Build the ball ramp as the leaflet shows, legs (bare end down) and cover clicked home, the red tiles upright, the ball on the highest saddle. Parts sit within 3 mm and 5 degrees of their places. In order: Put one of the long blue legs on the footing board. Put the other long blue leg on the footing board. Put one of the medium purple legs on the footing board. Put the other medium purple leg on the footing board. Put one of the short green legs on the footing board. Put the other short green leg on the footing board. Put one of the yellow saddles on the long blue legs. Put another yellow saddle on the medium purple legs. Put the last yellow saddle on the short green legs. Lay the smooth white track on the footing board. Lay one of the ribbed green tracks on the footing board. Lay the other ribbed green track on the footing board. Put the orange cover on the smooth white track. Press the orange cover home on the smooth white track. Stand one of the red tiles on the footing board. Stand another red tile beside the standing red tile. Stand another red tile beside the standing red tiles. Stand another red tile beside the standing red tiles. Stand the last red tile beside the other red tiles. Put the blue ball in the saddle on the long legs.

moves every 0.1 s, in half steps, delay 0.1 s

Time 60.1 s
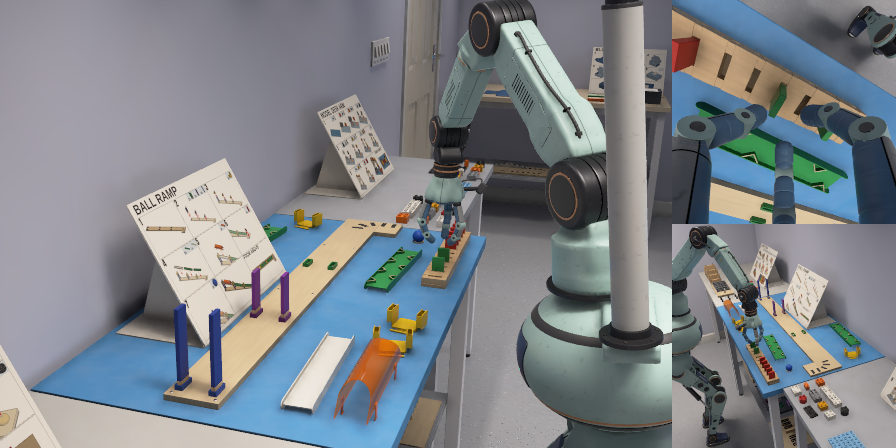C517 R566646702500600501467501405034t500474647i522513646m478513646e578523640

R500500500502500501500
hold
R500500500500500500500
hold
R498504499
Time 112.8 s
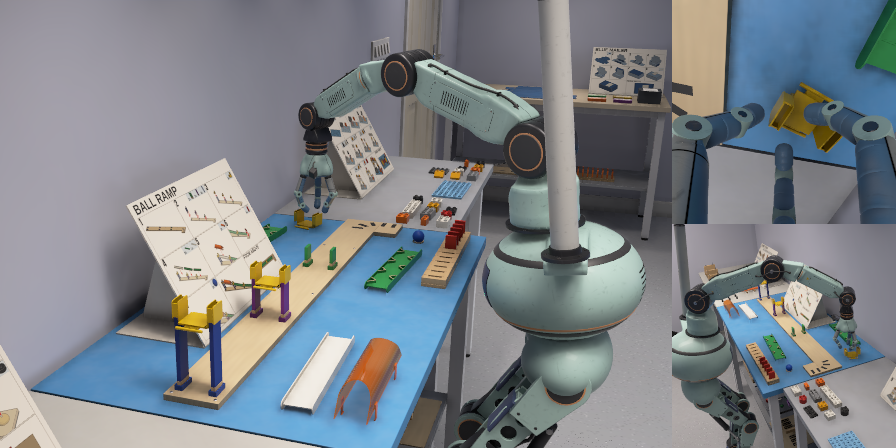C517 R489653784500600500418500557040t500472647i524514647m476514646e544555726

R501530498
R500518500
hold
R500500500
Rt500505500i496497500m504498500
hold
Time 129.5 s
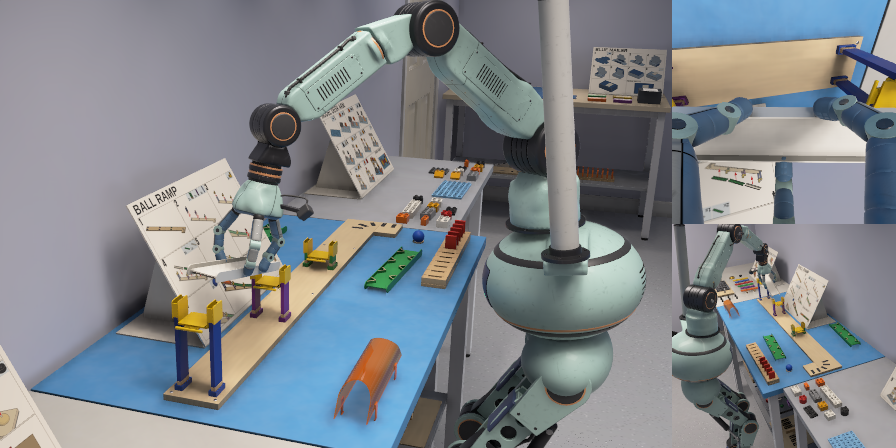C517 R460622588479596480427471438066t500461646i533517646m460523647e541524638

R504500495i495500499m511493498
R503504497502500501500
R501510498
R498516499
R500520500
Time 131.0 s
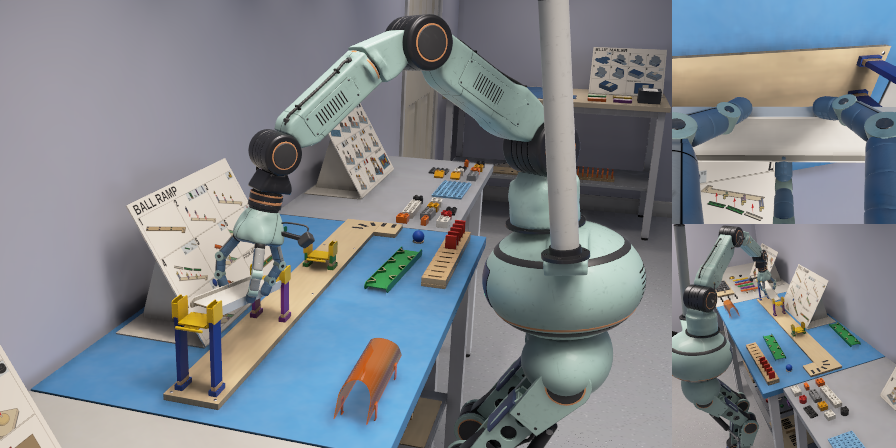C517 R460635587480597487427476436066t500461646i533517646m460523647e538530634

R495502502
R497504501
R500506500499500497500
R500506500498500493500
R497504501498498489500
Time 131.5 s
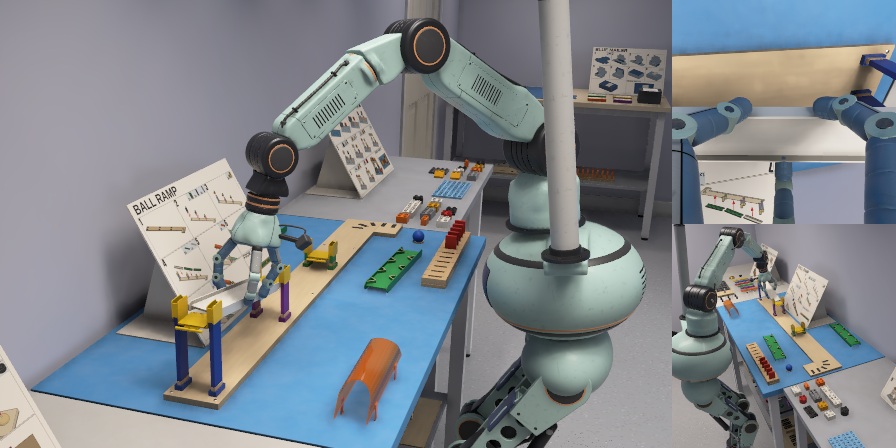C517 R459636588481597487426477436066t500461646i533517646m460522647e537532633

R497502501495496485500
R498502499495496485500
R498502499496498488500
hold
Ri494501499
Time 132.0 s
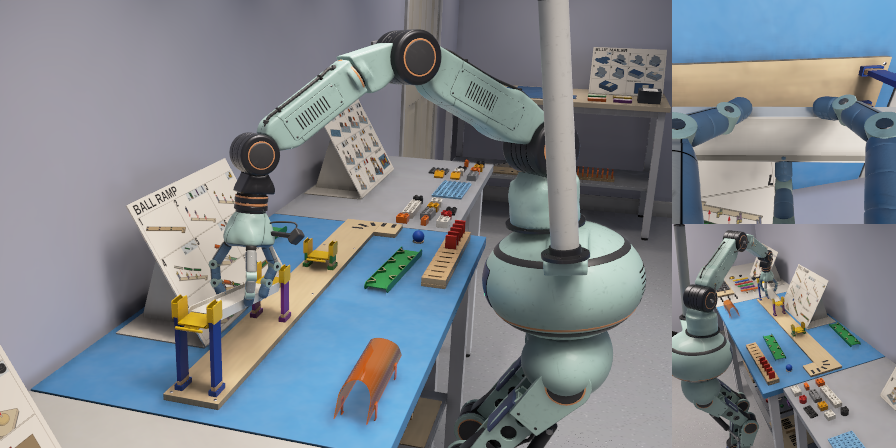C517 R459636588493598484426484435066t500461646i533517646m460522647e533537634

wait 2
Rt500502499i497500499m506496499
Rt500499500i500499500m501500500
Rt500498500i502501500m498501500
Rt500496500i504502500m497502500
Rt500488500i512508500m491505500
Ri511508500m491505499
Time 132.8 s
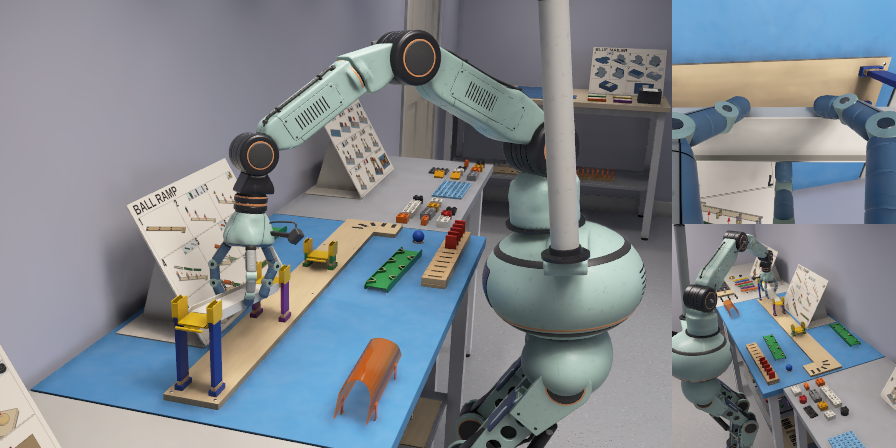C517 R459636588493598484426484435070t500458646i535518646m458524647e533537634

Ri508507501m496503500
Rm502499499
Rm504498500
hold
hold
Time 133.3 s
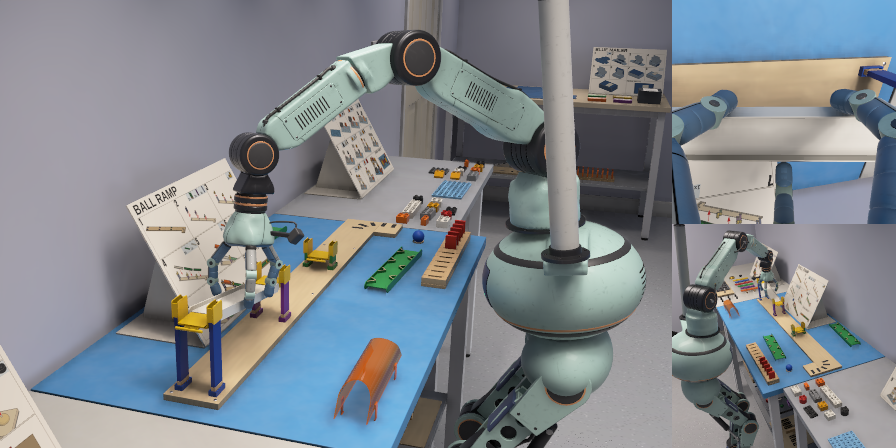C517 R459636588493598484426484435090t500448646i546526647m453527646e533537634

R501484509t500499500i501501500m499500500
R502468522m499501500
R506462552501500498500
R510466581503502499500
R511474599503502499500
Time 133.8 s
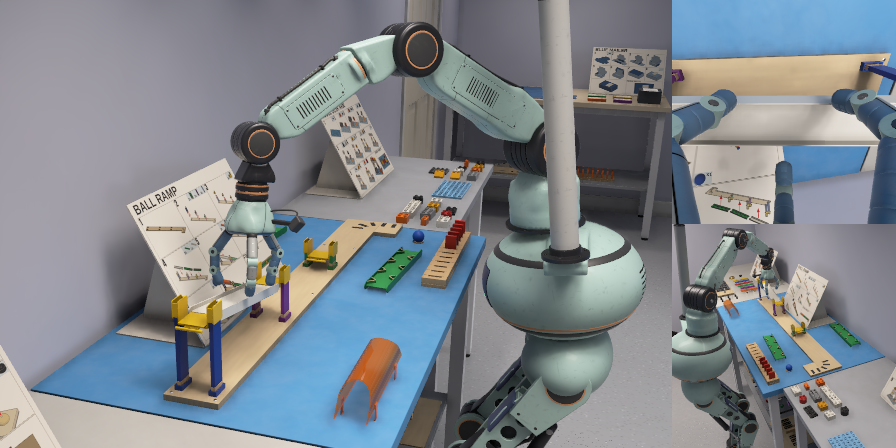C517 R460631593493598484426484435091t500447646i546527647m454527647e535532637

R514484604503502497500
R517494605
R518502603505500498500
R521506602505502498500
R522508605505502498500
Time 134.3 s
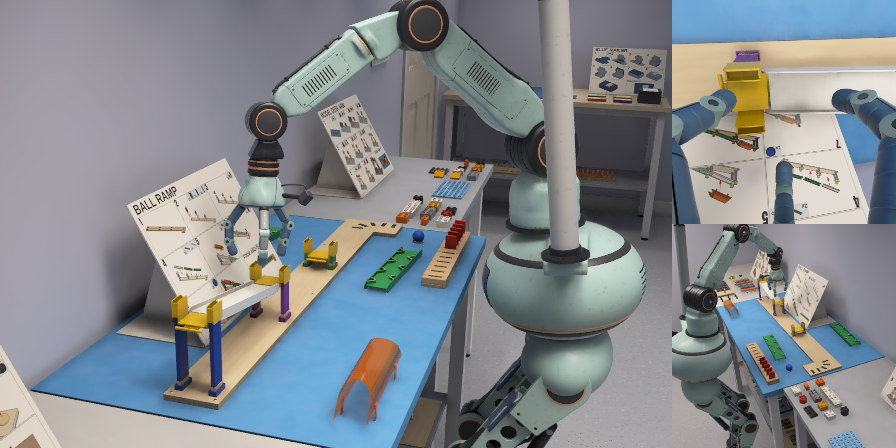C517 R464628621494599486425486436091t500447646i546527647m454527647e539522651

R524508604
R525508602503502497500
R523508601505502498500
R523510601505502498500
R523510601505502498500
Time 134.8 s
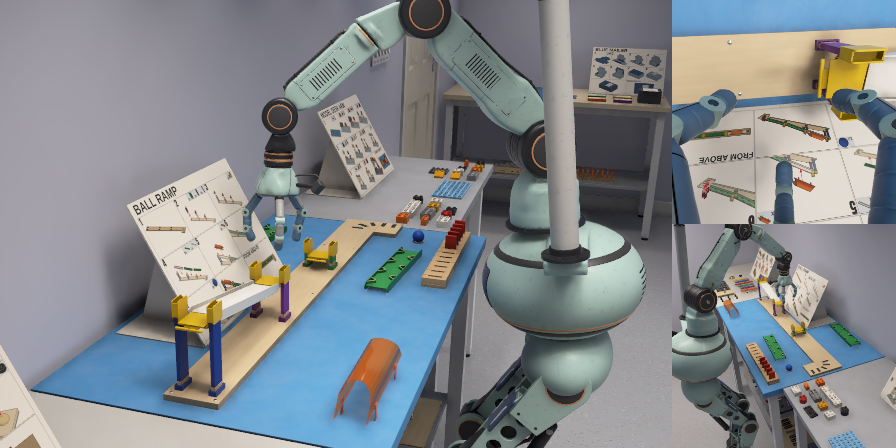C517 R470630650495599489423489437091t500447646i546527647m454527647e543517663

R521508602
R518508603503500497500
R514508604505502498500
R507510605505502498500
R502510606505502498500
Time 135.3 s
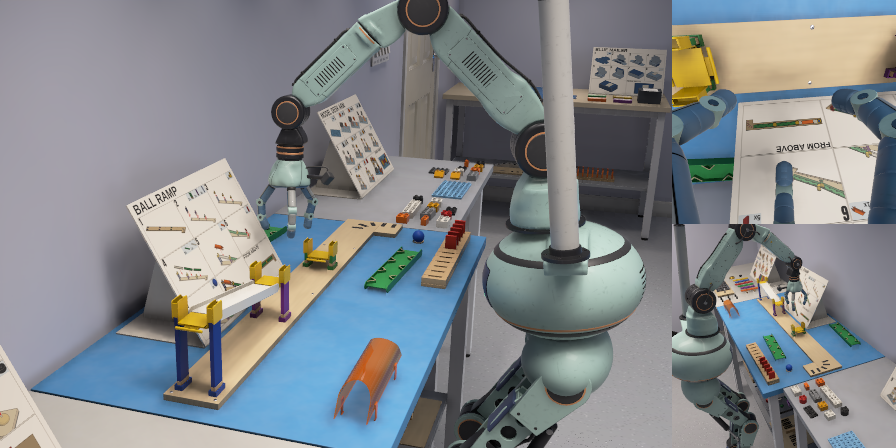C517 R475632678497600493422493437091t500447646i546527647m454527647e544516674

R497512604
R490516603504500500500
R484520603505502498500
R478522601
R471524598
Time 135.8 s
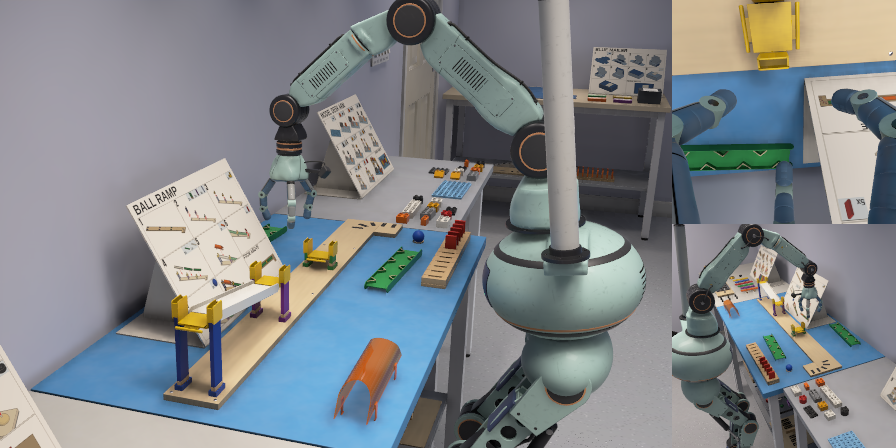C517 R473636707498600496422496438091t500447646i546527647m454527647e541523687

R467524597504500500500
R461524596504502500500
R457522595504502500500
R458522591
R460520581504500501500
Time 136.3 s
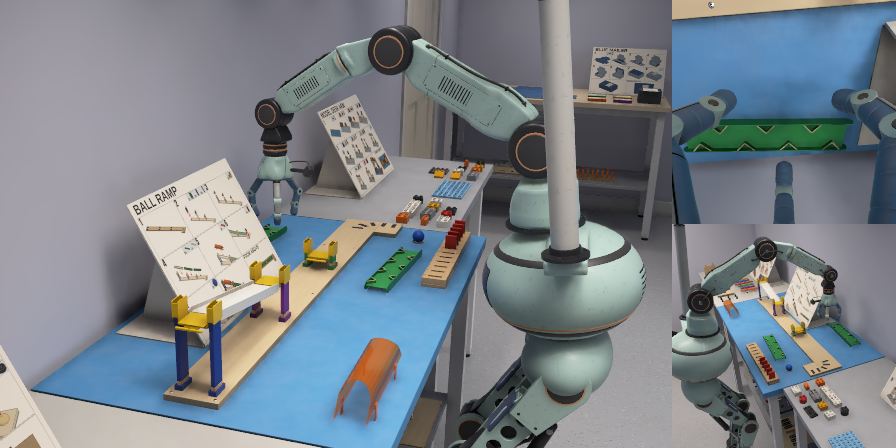C517 R463642734500600498421499439091t500447646i546527647m454527647e533542700

R467514562
R477510543
R487504523502502501500
hold
hold
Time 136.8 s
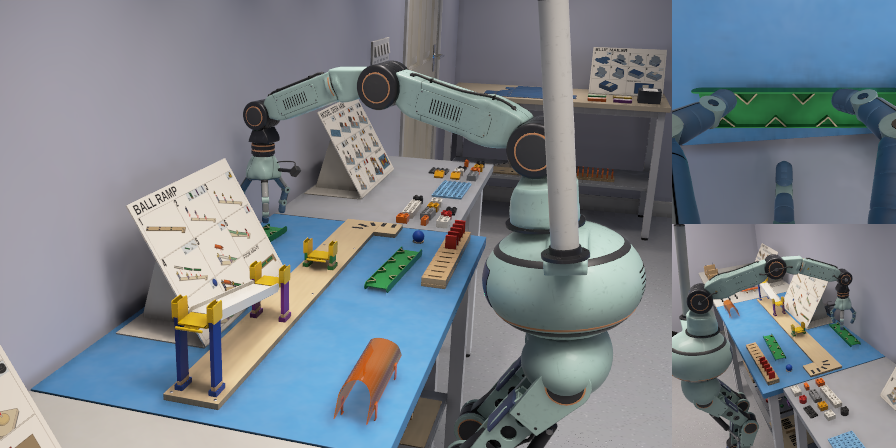C517 R456646749500600499420500439091t500447646i546527647m454527647e529560707

hold
hold
R501524498
R501548498
R498562499
